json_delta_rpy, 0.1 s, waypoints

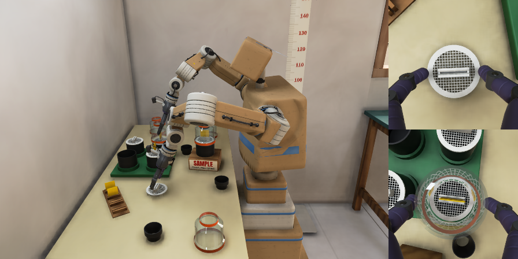R 504 -89 924, 41 2 -91, 4 -100 0, 84, tips 0 -53 146, 0 48 147. L 482 218 810, 40 -7 -91, -18 -98 0, 65, tips 0 41 146, 0 -40 146. Base. Camera 251 1204 1431, 6 -93 -37, -100 -5 -4

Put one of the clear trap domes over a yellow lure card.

{"right": {"position": {"x": 1.0, "y": -0.8, "z": -8.7}, "rotation": {"roll": -0.4, "pitch": 0.1, "yaw": 0.0}, "grip": 0.56, "thumb": {"thumb_x": 0.0, "thumb_y": 19.6, "thumb_z": -0.5}, "index": {"index_x": 0.0, "index_y": -26.5, "index_z": -3.7}}, "left": {"position": {"x": -0.5, "y": 0.4, "z": -0.6}, "rotation": {"roll": 0.0, "pitch": 0.4, "yaw": -0.5}, "thumb": {"thumb_x": 0.0, "thumb_y": 0.2, "thumb_z": 0.0}, "index": {"index_x": 0.0, "index_y": -0.3, "index_z": 0.0}}, "base": {"forward": 0.0, "left": -0.5, "turn_left": 0.0}}
